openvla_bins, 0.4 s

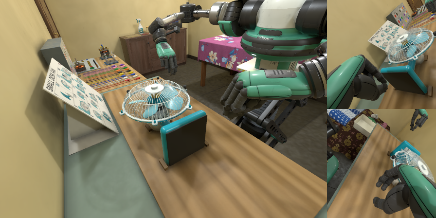R 37 -186 742, 10 83 54, 37 48 -80, 22, tips 15 28 125, 24 65 126, 6 66 126, -10 41 65, -22 39 59. L 149 8 339, -30 68 67, 88 47 -9, 0, tips 15 -40 124, 17 -52 125, 6 -44 68, -10 -41 60, -21 -40 55. Base. Camera 1246, -9 -82 -57

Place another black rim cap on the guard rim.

108 105 210 134 170 156 61 128 128 128 128 128 128 128 128 128 128 128 128 128 128 128 128 128 128 128 128 128 0 128 128 128 128 128 128 128 128 128 128 128 128 128 128 128 128 128 128
